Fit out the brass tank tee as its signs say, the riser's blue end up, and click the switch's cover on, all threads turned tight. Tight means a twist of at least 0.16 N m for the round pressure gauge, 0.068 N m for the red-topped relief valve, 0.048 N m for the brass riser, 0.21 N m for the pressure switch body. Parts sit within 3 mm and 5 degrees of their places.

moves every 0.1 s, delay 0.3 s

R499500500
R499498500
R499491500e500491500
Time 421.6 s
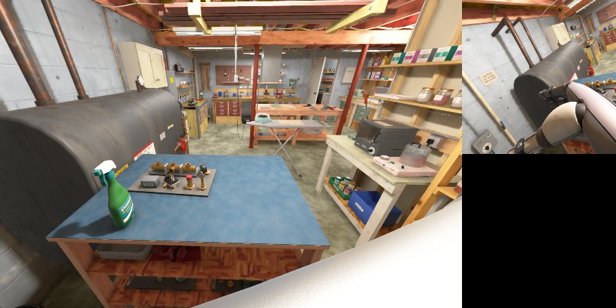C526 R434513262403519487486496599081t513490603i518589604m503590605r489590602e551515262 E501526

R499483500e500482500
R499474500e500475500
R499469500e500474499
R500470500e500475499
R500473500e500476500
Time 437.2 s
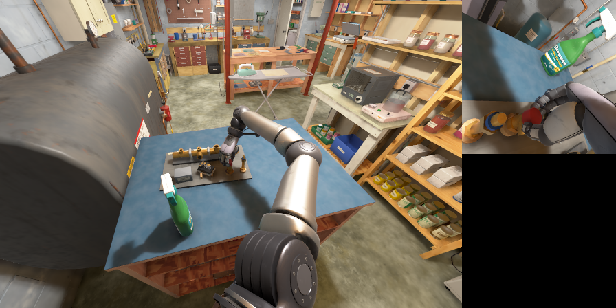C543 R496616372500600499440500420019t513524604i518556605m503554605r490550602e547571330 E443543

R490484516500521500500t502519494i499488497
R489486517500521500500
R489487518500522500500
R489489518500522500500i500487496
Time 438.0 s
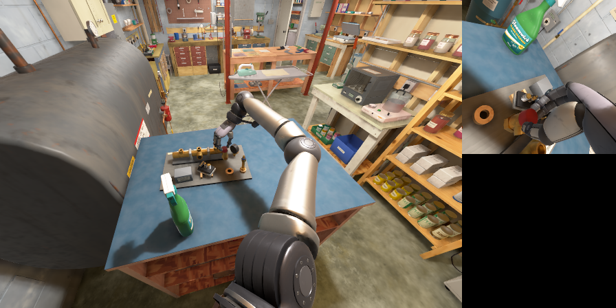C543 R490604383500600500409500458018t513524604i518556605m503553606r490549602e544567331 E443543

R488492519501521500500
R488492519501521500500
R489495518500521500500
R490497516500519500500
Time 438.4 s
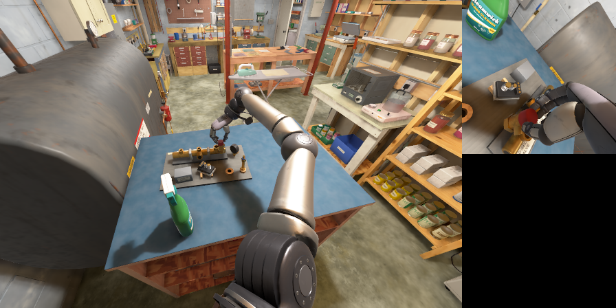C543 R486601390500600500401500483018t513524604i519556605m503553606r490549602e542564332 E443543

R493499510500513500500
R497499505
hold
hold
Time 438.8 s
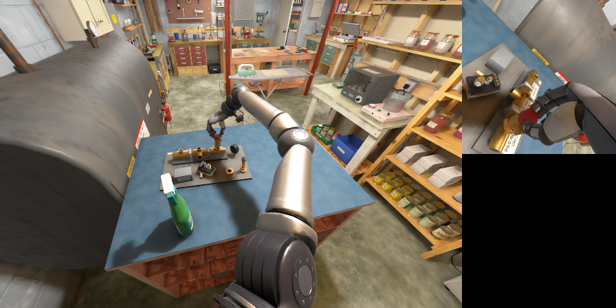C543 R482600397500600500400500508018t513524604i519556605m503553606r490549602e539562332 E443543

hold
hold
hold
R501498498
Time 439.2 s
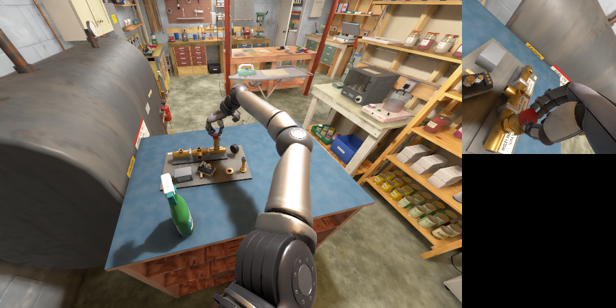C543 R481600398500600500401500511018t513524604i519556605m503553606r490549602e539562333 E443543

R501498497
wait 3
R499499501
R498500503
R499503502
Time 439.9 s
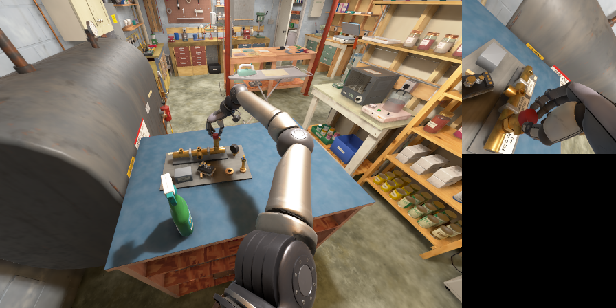C543 R481600397500600500401500511018t513524604i519556605m503553606r490549602e539562332 E443543

R501505500
R503506498
R503505497500502500500
R502503497500511500500
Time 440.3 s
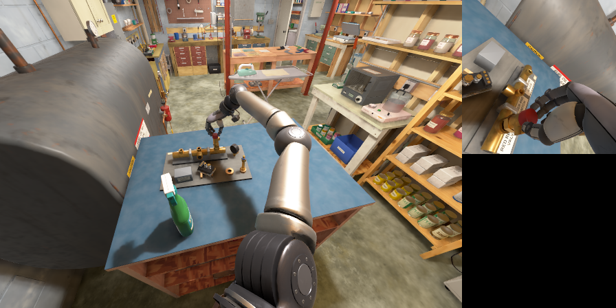C543 R481601398500600500401500511018t513524604i519556605m503553606r490549602e538562333 E443543

R502501497500523500500
R501500497500536500500
R501500497500545500500
R501499498500550500500
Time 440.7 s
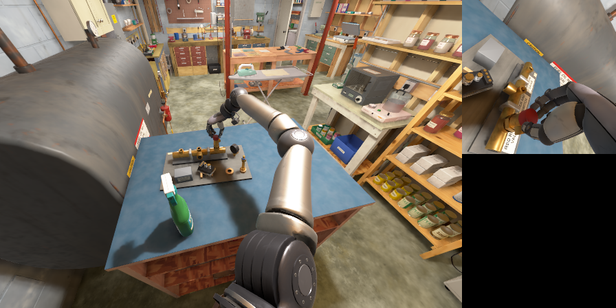C543 R481603398500600500403500523018t513524604i519556605m503553605r490549602e542565332 E443543

R501499498500551500500
R500499498501546500500
R500499498501537501500
R500499498501523501500
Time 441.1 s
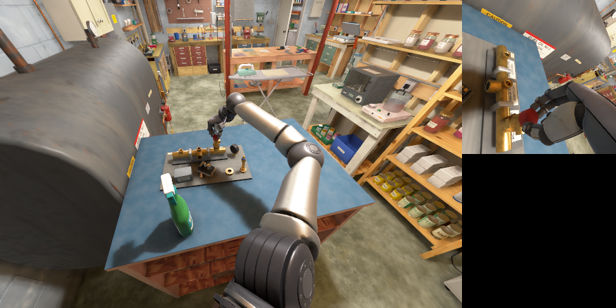C543 R481603398500600499431501572018t513524604i519556605m503553606r490549602e549572329 E443543

R500499498500511500500
hold
hold
hold
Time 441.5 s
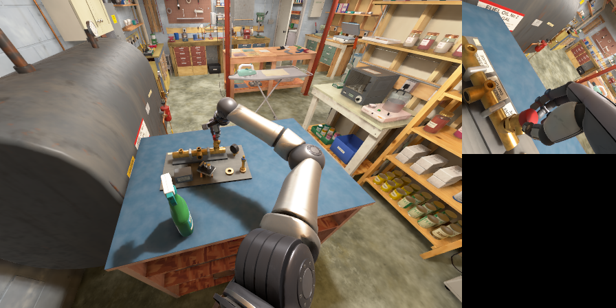C543 R481603398500600501460499591018t512524604i519556605m503553606r490549602e549572329 E443543

Rt502510497i499493498m500496498
R501499498500501500500t500499500i500499500m500499500
R501500498500502500500t500498500i500501500m500502500r500502500
R500500499500503500500t500498500i500503500m500503500r500503500
R492502504500509500500t500497500i500504500m500504500r500505500
R484504510500516500500t500493500i500508500m500509500r500512500
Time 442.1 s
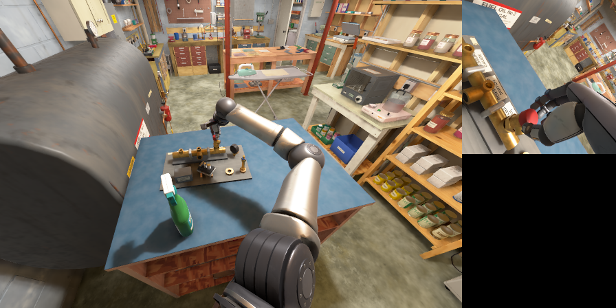C543 R481602397500600500461500592021t512522604i519557606m503555606r490549602e548572329 E443543

R483504518500521500500t501486500i500513500m500515500r500516500
R489503524500523500500t501488500i499509500m500512500e467472511
R502502527500523500500t501491500r500510500e472482508
R513500524500523501500
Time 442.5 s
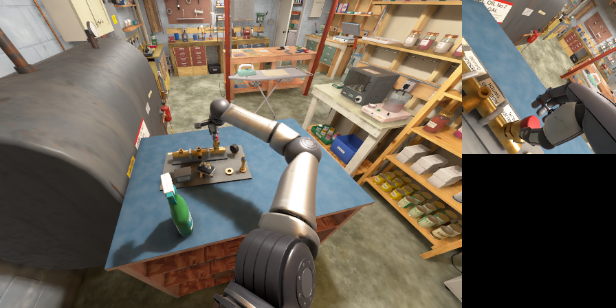C543 R477603401500600500477500597040t512512605i519566606m503564606r490561603e542565332 E443543

R524500516500523500500
R530500507500523500500t496502500
R530500494501521500500t493503500
R526501483500518500500t490500499
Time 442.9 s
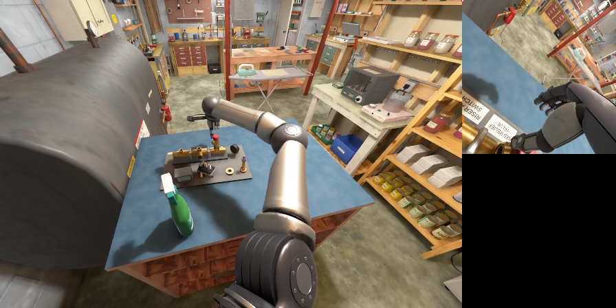C543 R479604409499600500506500600055t519503605i518570606m503571606r490571603e535560334 E443543

R512501476500511499500t491497499
R497500475t495496499
R485500483t499499500
R480500492500500500500t502500501
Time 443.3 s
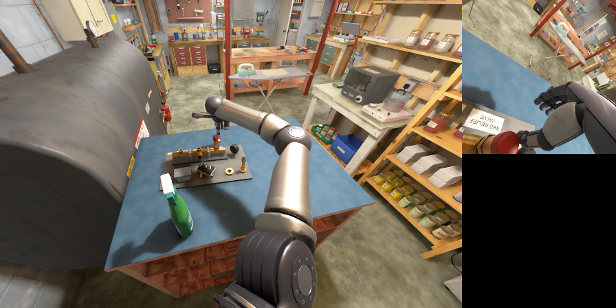C543 R487604406499600500528500596050t511508604i518570606m503571606r490571603e539562332 E443543

R480499504t504501501
R484499513t505502501
R494500520t505504501
R505500522t503506500
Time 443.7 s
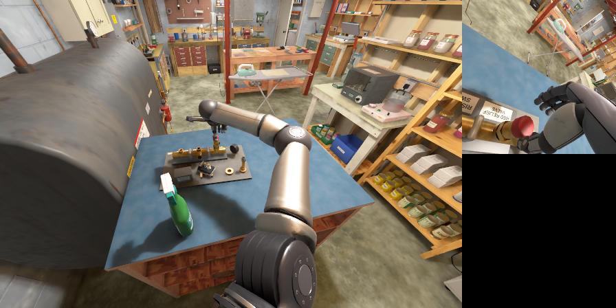C543 R481604403500600500529500596054t509504604i518570606m503571606r490571603e536560334 E443543

R516500516t501506500
R522500507
R522499495
R518499485t498500500
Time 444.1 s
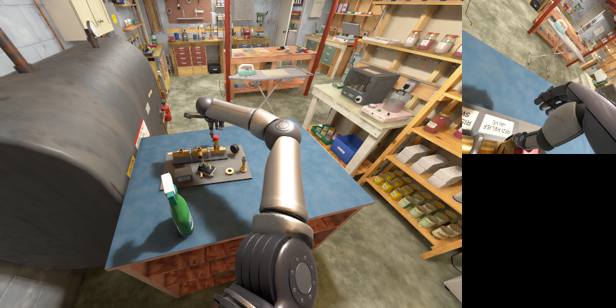C543 R481604409500600500529500596049t515509605i518570606m503571606r490571603e531557334 E443543

R508499479
R498500477t498497500
R487500482t499496500
R480500489t500495500
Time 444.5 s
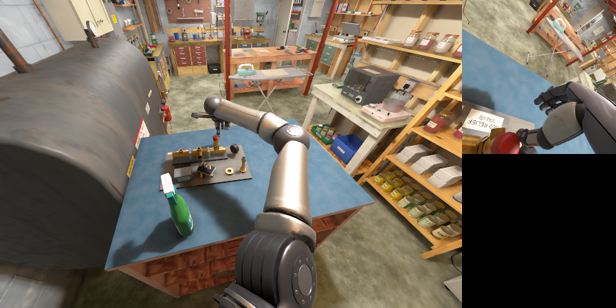C543 R487604406500600500529500596046t513512605i518570606m503571606r490571603e538561333 E443543

R478500501
R481500512t504499500
R491500520t505501500
R502500522t503504500
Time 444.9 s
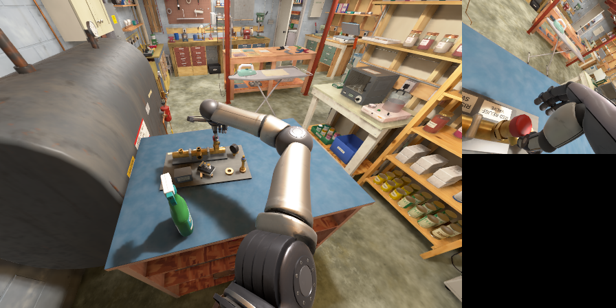C543 R482604402500600500529500596053t509505604i518570606m503571606r490571603e536560334 E443543

R514500518t501505500
R520499511
R517499505t498504500
hold
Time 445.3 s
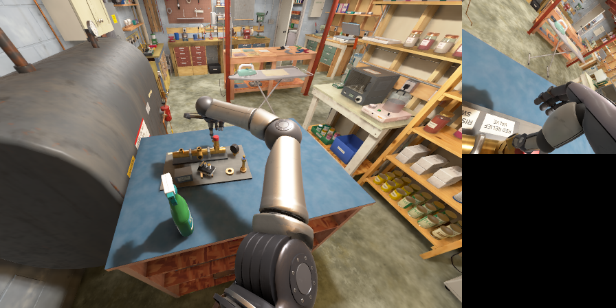C543 R481605409500600500529500596052t515506604i518570606m503571606r490571603e531557334 E443543

Rt498500500
Rt499499500
hold
R502499498500501500500
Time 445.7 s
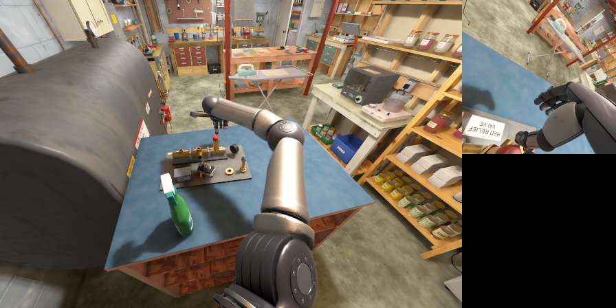C543 R485605411500600500529500596049t513509604i518570606m503571606r490571603e533558334 E443543

R507499493500504500500
R511500488500507500500
R511500483500507500500
R507500481
R499500481t500497500
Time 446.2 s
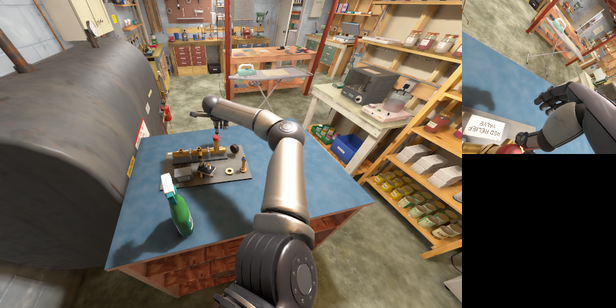C543 R486605410500600500532500595049t513509604i518570606m503571606r490571603e535559333 E443543

R492499482t500496500
R483499481
R478499480t502496501
R482499484t503496501e493497502
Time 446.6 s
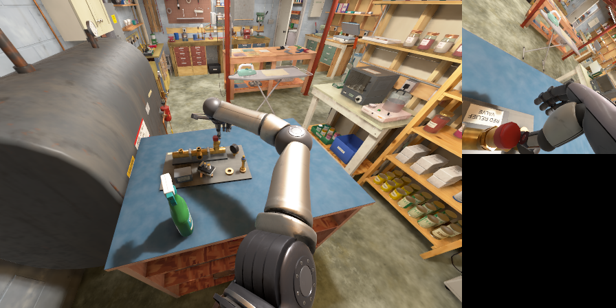C543 R487605404500600500537500593048t511510604i518570606m503571606r490571603e538561333 E443543

Rt501500500
R499500497
hold
Rt500501500
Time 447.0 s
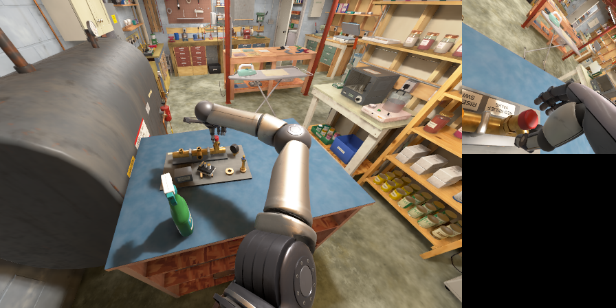C543 R481605398500600500537500593052t513506605i518570606m503571606r490571603e537560333 E443543

hold
hold
R501499500
R501499500
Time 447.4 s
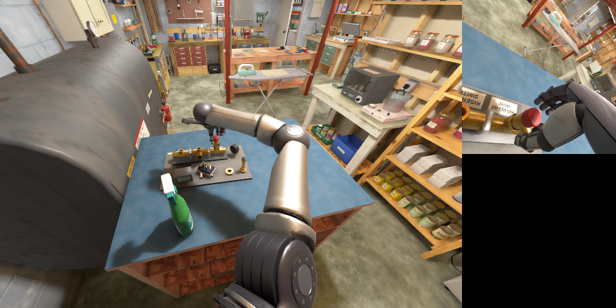C543 R481605398500600500537500593050t513508605i518570606m503571606r490571603e537560333 E443543

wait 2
R501499499500513500500t500504500i500495500m500495500r500495500
R501499499500526500500
R500500499500535500500t500504500m500495500
R500501499500536500500m500498500
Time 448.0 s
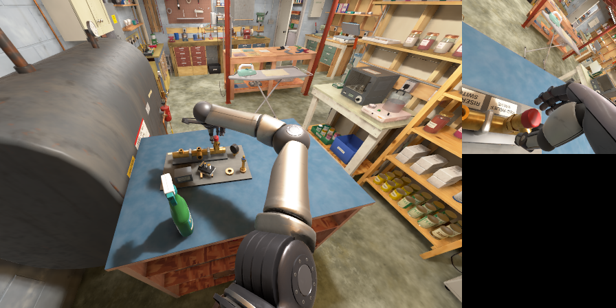C543 R481605398500600500537500593050t513508605i518570606m503571606r490571603e536560333 E443543

R501506499500525500500t500509499i500495499m500497499
R502512499t500502500i500498500m500499500
R502520498i500501500
R502524498
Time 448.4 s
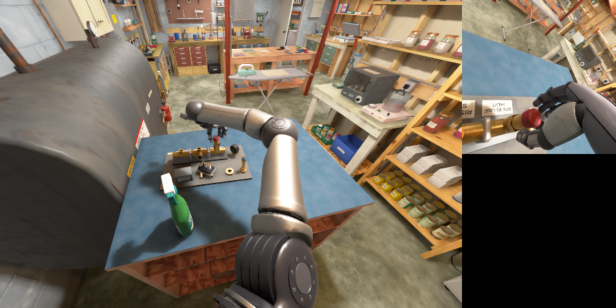C543 R481605398500600500571500570040t513512605i518565606m503566606r490566603e525554335 E443543

R501522499500500500500t500498500
R501518499
R500510499
hold
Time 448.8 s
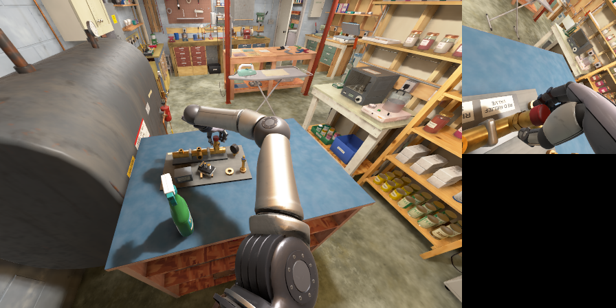C543 R481613398500600500575500566038t513514605i518565605m503565606r490566603e523556336 E443543

hold
hold
Rt500505500i500496500m500495500r500495500
R501499499500501500500i500495500m500494500r500494500
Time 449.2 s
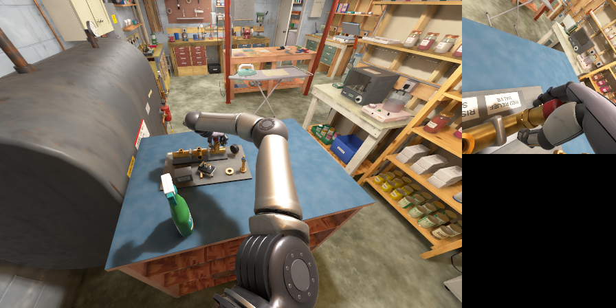C543 R481616398500600500575500566039t513513605i518565605m503565606r490566603e523557336 E443543

Rt500505500i500495500m500494500r500494499
Rt500505500i500495500m500494500r500494499
Rt500505500i500495500m500494500r500495500
Rt500505500i500495500m500494500r500496500
Rt500502500i500495500m500499499r500495500
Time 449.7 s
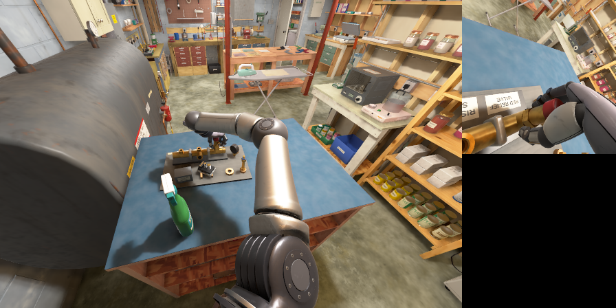C543 R481616398500600500575500566028t513518605i518560605m503558606r490560602e523557336 E443543

R500499499500503500500t500509498i500496499m501497498r500494500
R500500499500517500500t501518494i500491497m501494497e482503502
R500500499500534500500t502521492i499489496m501493497
R500500500500545500500t502519494
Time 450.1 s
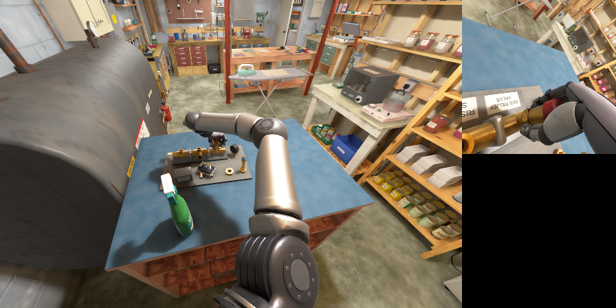C543 R481616398500600500576500565022t513521605i518556606m503555606r490554602e522557336 E443543

R500499499500546500500t504520494i499489497m500492498r500498500
R500499499501532500500
Rt507521493i500489497
Rt509522493i499487496m500491497
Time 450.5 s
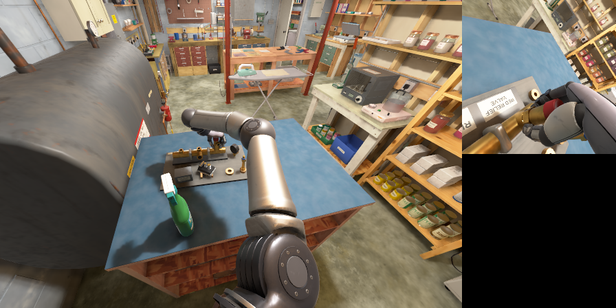C543 R481616398500600499595500530019t510523604i518555605m504554605r490550602e508558336 E443543

Rt510524491i499486495m500491496
Rt510527489i498484494m500491496
R501499499500502500500
R502499499500509500500t511527489
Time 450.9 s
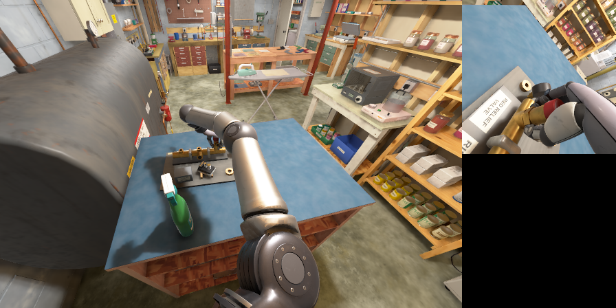C543 R481616398500600500600500510018t509524604i519555605m503554606r490548602e504560336 E443543

R502499499500517500500
R502499500500523500500
R501499499500523500500t513527489
R501499497500516501500t516527489e456534486
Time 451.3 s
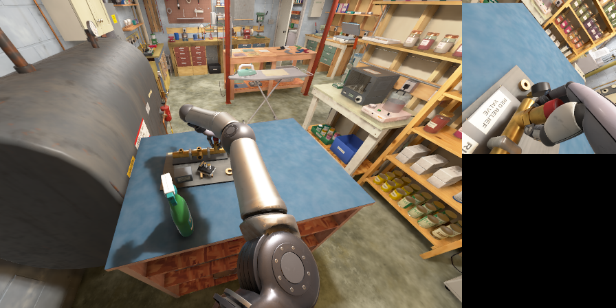C543 R481616398500600500600500501017t508524604i518555605m502553605r490548602e500561336 E443543

hold
Rt519527488m501490496
hold
Rt521527488
